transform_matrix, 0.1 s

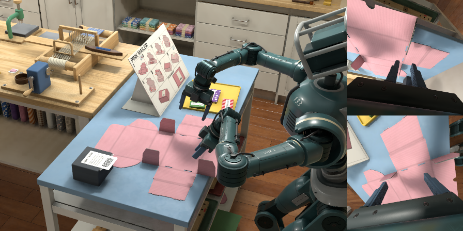R 519 -96 126, 22 0 -98, -96 19 -21, 96. L 446 133 102, 51 -1 -86, 1 100 -1, 30. Base. Camera 195 1510 1199, 20 -81 -56, -97 -26 3
right matrix: -0.185 -0.959 0.216 0.519 -0.982 0.190 0.005 -0.096 -0.045 -0.211 -0.976 0.126; gripper: 0.096
left matrix: -0.858 0.010 0.514 0.446 0.003 1.000 -0.015 0.133 -0.514 -0.011 -0.858 0.102; gripper: 0.030
base: 0.000 0.000 0.000

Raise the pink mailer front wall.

right matrix: -0.045 -0.971 0.233 0.510 -0.999 0.047 0.003 -0.096 -0.014 -0.233 -0.972 0.129
left matrix: -0.834 0.010 0.551 0.427 0.004 1.000 -0.013 0.133 -0.551 -0.009 -0.834 0.096
